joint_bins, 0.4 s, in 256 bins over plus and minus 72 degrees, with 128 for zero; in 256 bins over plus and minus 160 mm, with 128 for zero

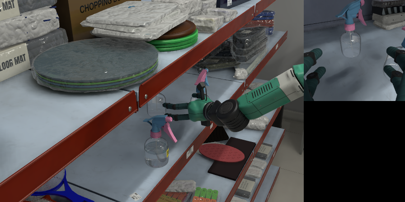R joints 29 5 121 73 -44 37, 432 -392 89, 30 -92 -26, -95 -31 0, 108, tips 18 -62 147, 18 62 147, -18 62 146, -18 -62 147. Torso joints 781. Camera 806 671 666, -22 -87 -44, -96 26 -3

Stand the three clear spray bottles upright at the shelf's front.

125 136 117 137 123 121 219 128 128 128 128 128 128 128 128 128 128 128 128 128
